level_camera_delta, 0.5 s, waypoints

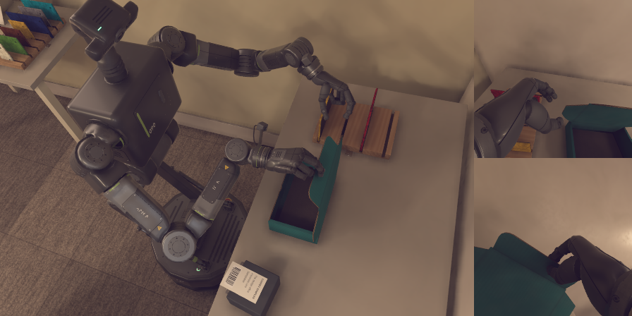R 105 916 543, 76 58 -29, 54 -81 -21, 0, tips 15 40 123, 24 52 126, 9 52 125, -10 40 61, -21 40 54. L 186 945 759, -1 71 -71, -100 1 2, 42, tips 15 -18 125, 23 -75 126, 7 -76 125, -10 -40 66, -21 -40 60. Base. Camera 1174, -10 83 55, 99 12 0

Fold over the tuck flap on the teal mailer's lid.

R511546496484500459500t502517493i497488495m496488494r500501497l500500498 L502501499500500500501t500500500i500500500m500500500l499500500 B500500500
